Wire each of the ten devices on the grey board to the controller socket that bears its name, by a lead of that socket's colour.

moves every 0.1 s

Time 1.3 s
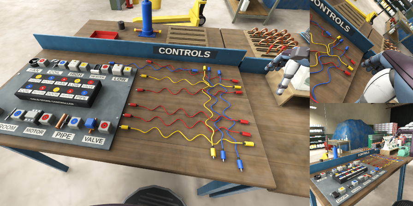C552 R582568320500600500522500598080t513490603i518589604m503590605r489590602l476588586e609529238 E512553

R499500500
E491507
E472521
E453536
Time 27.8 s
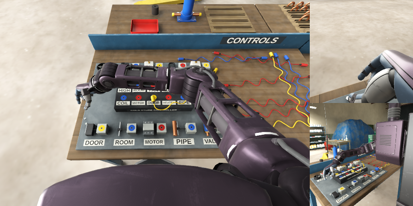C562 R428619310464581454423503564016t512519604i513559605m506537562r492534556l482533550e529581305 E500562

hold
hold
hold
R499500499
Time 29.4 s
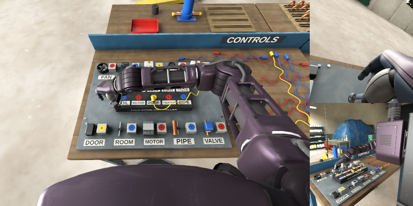C562 R452618313480598496412484545016t512519604i513559605m506537562r492534556l482533550e547577306 E500562

R531499500530487491500e524487501
R531500501530487491500
R531500501530486491500
R532501501530485491500
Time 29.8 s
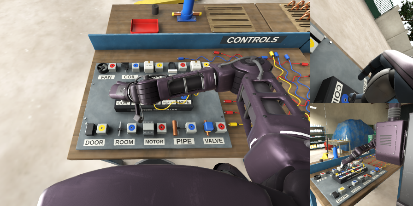C562 R465618315489593535404481519016t512519604i513559605m506537562r492534556l482533550e558573305 E500562

R534502501529485490500
R536503502529486490500
R540504503529486491500e538495484
R542505503527487492500e542496479
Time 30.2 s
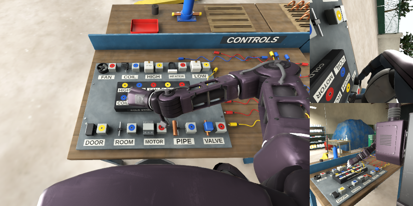C562 R482619317489573568401492493016t512519604i513559605m506537562r492534556l482533550e571571300 E500562

R539507504521490494500e538497477
R534509504514493495500
R525510503507496497500
R515510502
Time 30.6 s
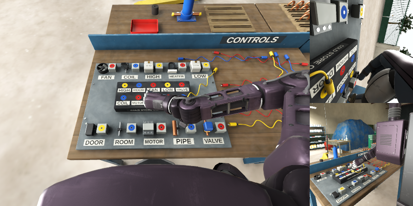C562 R494622319486560579401500483016t512519604i513559605m506537562r492534556l482533550e584570291 E500562

R507506501
R502502501
hold
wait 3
R498499500501500500500
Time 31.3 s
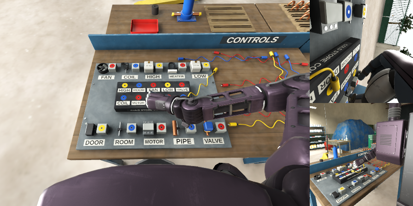C562 R496623319487561578401500483016t512519604i513559605m506537562r492534556l482533550e586571289 E500562

hold
hold
hold
R498508501
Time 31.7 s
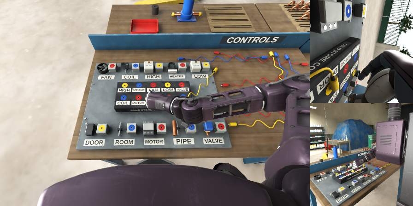C562 R495623319487560579401500483016t512519604i513559605m506537562r492534556l482533550e586571289 E500562

R498517503
R498522504
R499521505499500500500
R499518504
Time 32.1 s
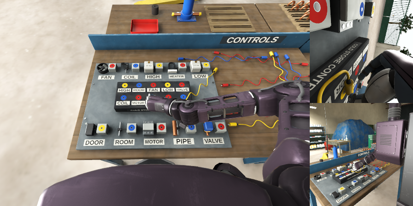C562 R495632321487561578401500483016t512519604i513559605m506537562r492534556l482533550e584576288 E500562

R498515503
R498509501
hold
hold
Rt500504500i500495500
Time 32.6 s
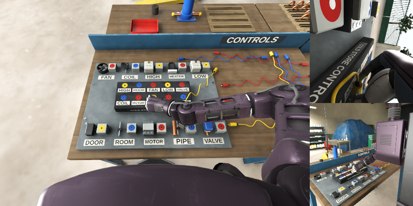C562 R495635322486561578401500483016t512519604i513559605m506537562r492534556l482533550e583579288 E500562

hold
Rt500504500i500495500
Rt500504500i500495500
Ri500495500
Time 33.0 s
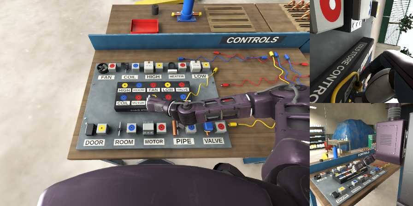C562 R495635322487561578401500483009t512524604i513554605m506537562r492534556l482533550e584579288 E500562

Rt500503500i500495500
Rt500504500i501495500
Rt501503499i501496499
Rt501507498i501492497m500500498r500500498l500500498
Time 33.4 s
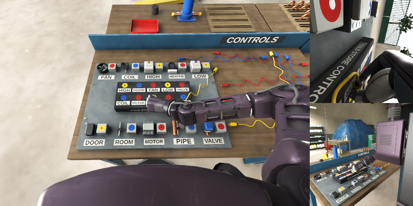C562 R495635322487561578401500483006t512525605i513551606m506537562r492534556l482533550e584579288 E500562

Rt501511496i502488495m500500497
R499499500i502489496r500500497l501500498
R499491500t501513496m500500497l501501498
R499483501m500500497r500500498
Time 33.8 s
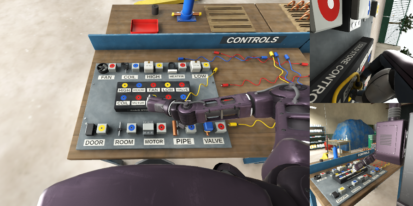C562 R495634322487561578401500483004t513526604i514549605m506537559r492534553l482533548e584578288 E500562

R500475505t501512497r500500498l500500498
R500473510e502476510
R499476511i501489496m500500497r500500498l500500498e500477510
R499482510
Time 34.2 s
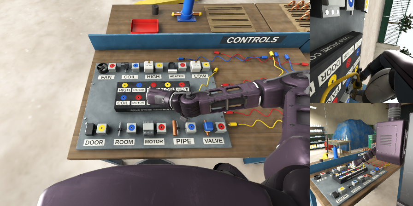C562 R495623325487561578401500483004t513526604i514549605m506537556r492534551l482533546e585569291 E500562

R499490506r500500498l500501498
Rm500500498r500500498
hold
hold
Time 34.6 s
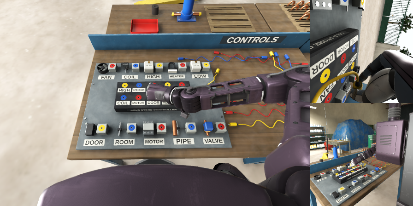C562 R495621327487561578401500483004t513526604i513549605m506537554r492534549l482534544e585567292 E500562

Rm500501499r500501499l500501499
hold
hold
R499498499
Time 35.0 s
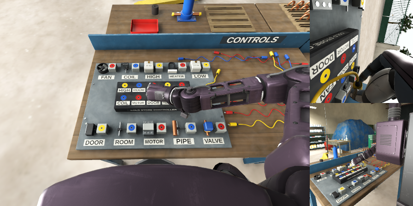C562 R495621327487561578401500483005t513526604i513549605m506538553r492535548l482535543e585567292 E500562

R499490499r499501499
R499481500497502501500
R498480501488508503500
R498484502478514506500
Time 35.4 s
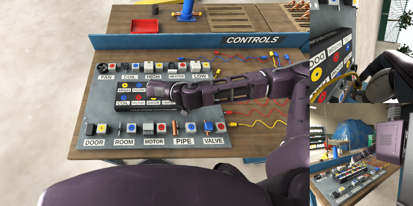C562 R495615327489566574401497488005t513526604i513549605m506538553r491535547l482535543e585562294 E500562

R498490502473517508500
R499494503473518508500
R499499503473518509500e495489505
R499503503473518510500
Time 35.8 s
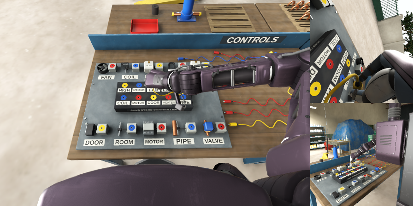C562 R495613327494588546403485517005t513526604i513549605m506538553r491535547l482535543e583556296 E500562

R500505503474518511500
R500506503475518511500
R500506503474518512500
R500506502474518512500
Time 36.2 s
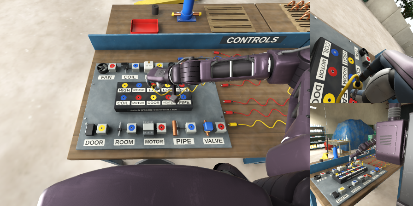C562 R495616328486598513414482547005t513526604i513549605m506538553r491535547l482535543e583556296 E500562

R501506502475519513500
R502507502476519513500
R502508502476518514500
R501509502476518514500e502507497
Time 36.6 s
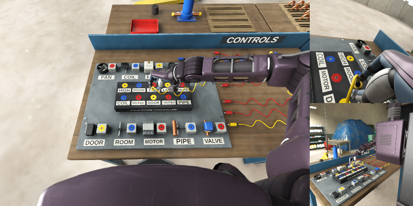C562 R495619328467593484433489574005t513526604i513549605m506538553r491535547l482535543e584559294 E500562

R501511502478517513500e502508497
R501514501481515512500e501510497
R501517500488510508500
R500517499
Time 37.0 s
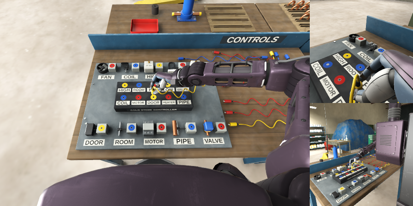C562 R496624328447580470451500587005t513526604i513549605m506538553r491535547l482535543e585563293 E500562

R499512499
hold
hold
hold
R499501499500500498500
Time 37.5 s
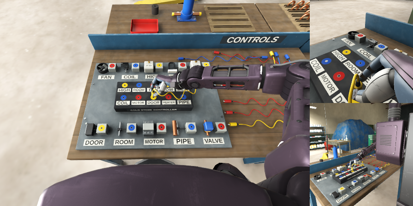C562 R496627328447579470451501587005t513526604i513549605m506538553r491535547l482535543e584565293 E500562

R499502499500500497500
R498502499500500497500
R499502499
R499503499
